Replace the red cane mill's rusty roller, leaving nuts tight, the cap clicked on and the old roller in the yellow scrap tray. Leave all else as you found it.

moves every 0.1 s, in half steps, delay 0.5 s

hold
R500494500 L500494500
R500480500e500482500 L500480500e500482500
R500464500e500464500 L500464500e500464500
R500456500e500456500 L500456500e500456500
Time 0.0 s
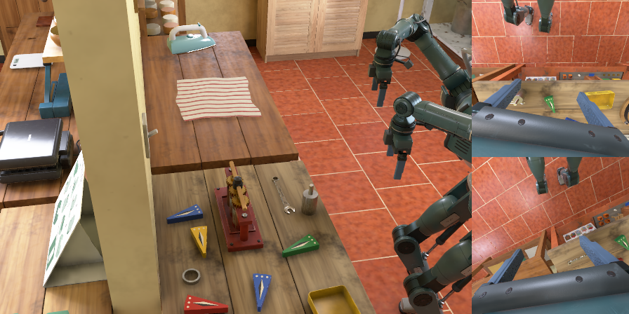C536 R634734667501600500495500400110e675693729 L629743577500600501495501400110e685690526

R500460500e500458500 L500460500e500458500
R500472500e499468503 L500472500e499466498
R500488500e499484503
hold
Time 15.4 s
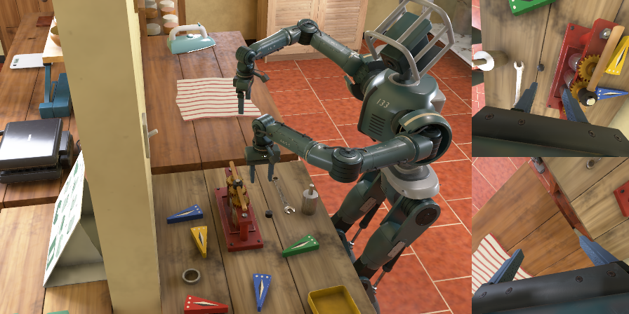C536 R516769709500600500477500403110e576708753 L527778603500600500402500480050e585726555

L493548498
L499528498
R500502500
hold
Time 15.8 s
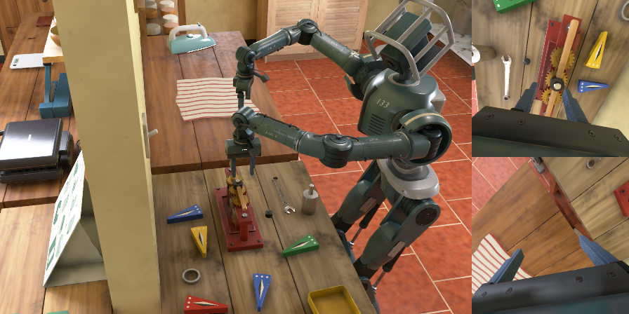C536 R516769709500600500477500403110e576708753 L512773601500600500402500480050e580724568

L500500500500500500460
L500500500500500500460
L500500500500500500460
L500500500500500500462
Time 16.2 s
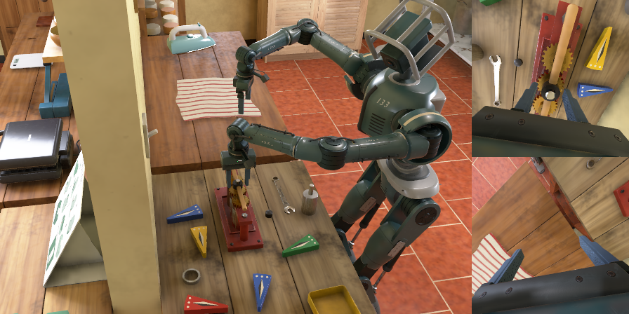C536 R516769709500600500477500403110e576707753 L509783601500600500402500480050e579728571

hold
hold
hold
hold
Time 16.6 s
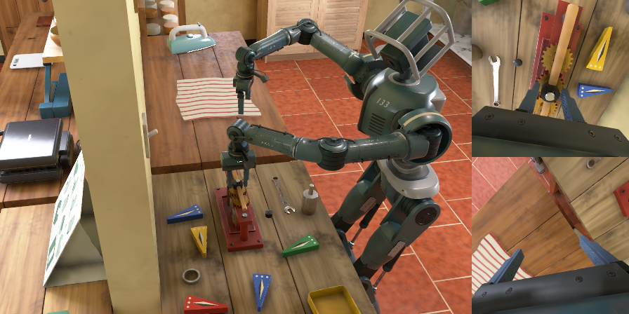C536 R516769709500600500477500403110e576708753 L509783600500600500402500480037e579728571

L500472500
L501442502
L503420508
L506416517
L515436537
L524468557e501478510
